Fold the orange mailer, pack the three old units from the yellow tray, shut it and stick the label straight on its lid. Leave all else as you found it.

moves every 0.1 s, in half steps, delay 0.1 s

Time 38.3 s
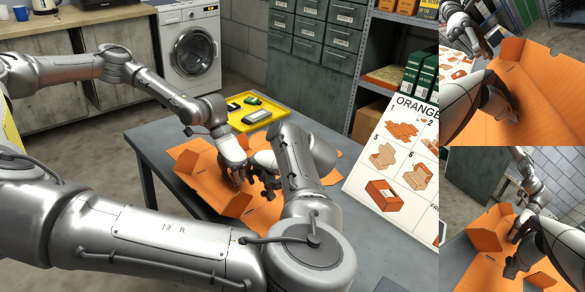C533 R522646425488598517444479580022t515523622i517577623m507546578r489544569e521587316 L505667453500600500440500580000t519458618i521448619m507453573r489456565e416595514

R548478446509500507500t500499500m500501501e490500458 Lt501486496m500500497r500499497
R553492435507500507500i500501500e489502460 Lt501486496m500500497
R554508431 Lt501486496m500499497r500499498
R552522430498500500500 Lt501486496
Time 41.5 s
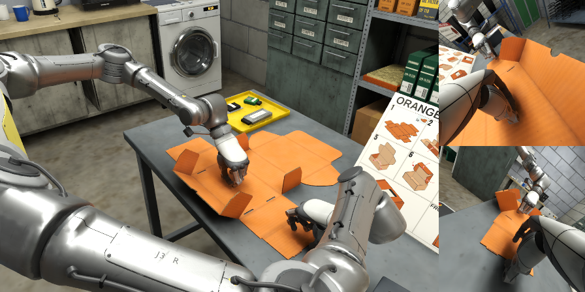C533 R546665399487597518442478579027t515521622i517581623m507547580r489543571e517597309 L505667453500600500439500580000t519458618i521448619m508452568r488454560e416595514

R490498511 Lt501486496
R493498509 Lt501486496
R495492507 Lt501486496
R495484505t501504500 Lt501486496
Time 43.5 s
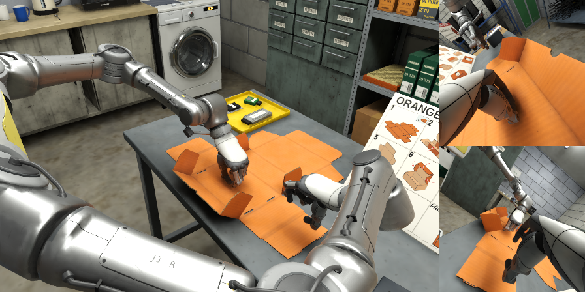C533 R543648403476591532446460574027t515521622i517581623m507547580r489543571e517595307 L505667453500600500440500580000t519458618i521448619m508452568r488454560e416595514

R513546480495500495500 Lt501486496
R511550481493500495500 Lt501486496
R510548485 Lt501486496
R505542493496500497500 Lt501486496
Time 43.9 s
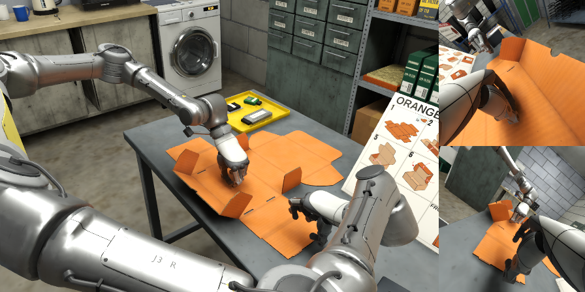C533 R546658399479594528445465575027t515521622i517581623m507547580r489543571e517597307 L505667453500600500440500580000t519458618i521448619m508452568r488454560e416595514

R503532496 Lt501486496
R500522500 Lt501486496
R495510505502500500500 Lt501486496
R490502513506500503500 Lt501486496
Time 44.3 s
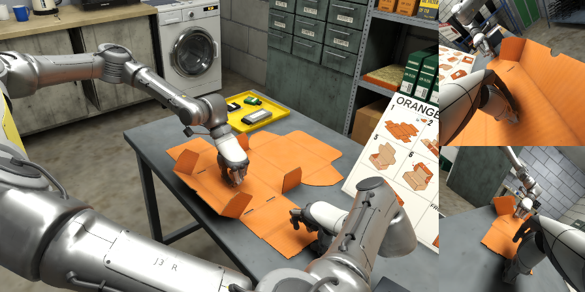C533 R547664398479594528445465576027t515521622i517581623m507547580r489543571e516600309 L505667453500600500440500580000t519458618i521448619m508452568r488454560e416595514

R485494518509500507500 Lt501486496
R483490520513500510500 Lt501486496
R485482522513500510500e499512508 Lt501486496
R485474524513500510500t501507500e501502506 Lt501486496
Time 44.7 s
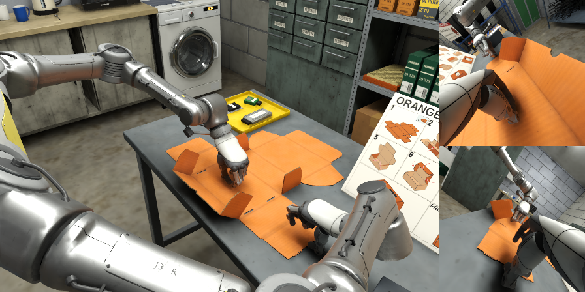C533 R545663401475590534447457573035t514513622i517581623m507547580r489543571e516603309 L505667453500600500440500580000t519458618i521448619m508452568r488454560e416595514

R483464524509498507500t502512500 Lt501486497
R481462522506498503500t503517500 Lt501485497
R480462526500498500500t504521499 Lt501485497
R478464529494498497500t504522498 Lt501485496
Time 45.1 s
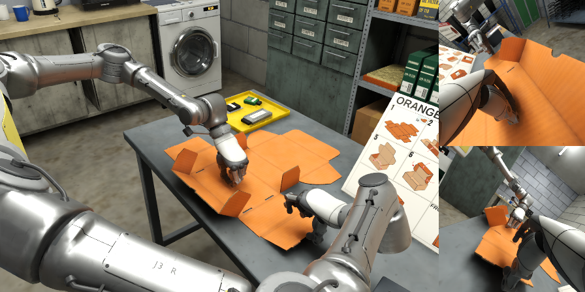C533 R542654404473589538448454572037t513511623i517581623m507547580r489543571e516600308 L504667453500600500440500580000t519459618i521449619m508452568r488454560e415595514

R476468531491498495500t504522497 Lt501485496
R475472533489500492500t504521497 Lt501485497
R474482531489500492500 Lt501485497
R479488523491500493500 Lt501485497
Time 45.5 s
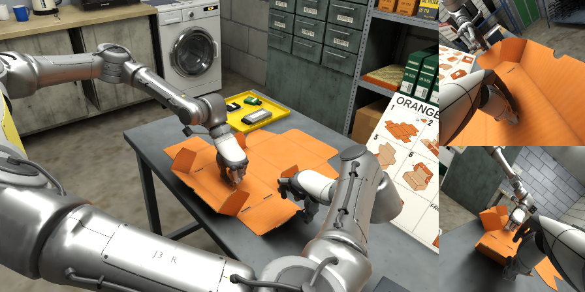C533 R538648410478593530445463575016t517532620i517581623m507547580r489543571e518593309 L504667453500600500440500580000t519459618i521449619m508452568r488454560e415595514

R490492511495500495500t499494502 Lt501485497
Rt498488503 Lt501485497
Rt498489502 Lt501485497
Rt499494501 Lt501485497
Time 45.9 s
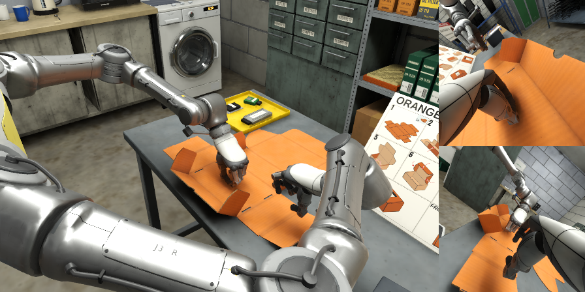C533 R537647411480594527444466576024t515523622i517581623m507547580r489543571e518592309 L505667453500600500440500580000t519459618i521449619m508452568r488454560e415595514

Lt501485497
Lt501485497
Rt500499500 Lt501485497
Lt501485497
Lt501485497
Lt501485496
Lt501485496
Lt501485497
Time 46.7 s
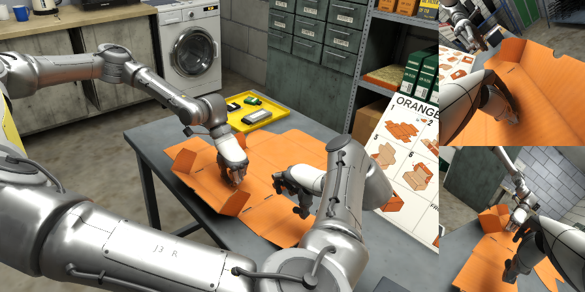C533 R537647411480594528444466576027t515521622i517581623m507547580r489543571e518592309 L505667453500600500440500580000t519459618i521449619m508452568r488454560e416595514

R500500502498500500500t500504500i500497500 Lt501485497
R500500502496500497500t501505500i501495500 Lt501485497
R500498502495500495500t501505500i501495500 Lt501485496
R502496502491500495500t501505500i501495500 Lt501485496
R501494504489500492500t501505500i500495500e507480511 Lt501485496
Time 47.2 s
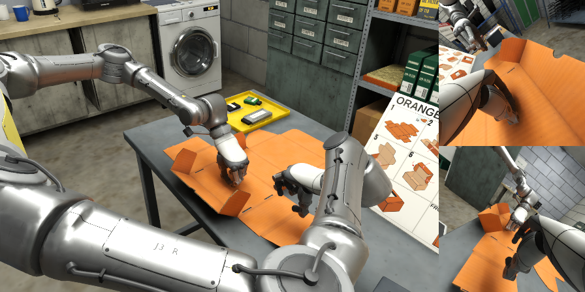C533 R538646411482596523444471577018t516527622i518575623m507547580r489543571e519590310 L505667453500600500440500580000t519459618i521449619m508452568r488454560e416595514

R501494506489500492500t501505500i500495500 Lt501485497
R499494504491500493500t501505500i500495500 Lt501485497
R500496502493500495500t501505500i501495500 Lt501485496
Rt501505500i501495500 Lt501485496
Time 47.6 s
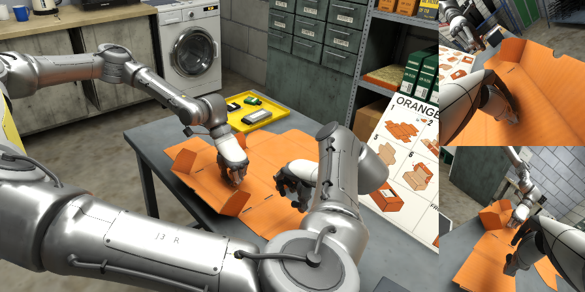C533 R539645411487598517442479579008t517533622i518568624m507547580r489543571e520586311 L505667453500600500440500580000t519459618i521449619m508452568r488454560e416595514

Rt501505500i501495500 Lt501485496
Rt501505500i500495500 Lt501485496
Rt501505500i500495500 Lt501485497
Rt501505500i500495500 Lt501485497
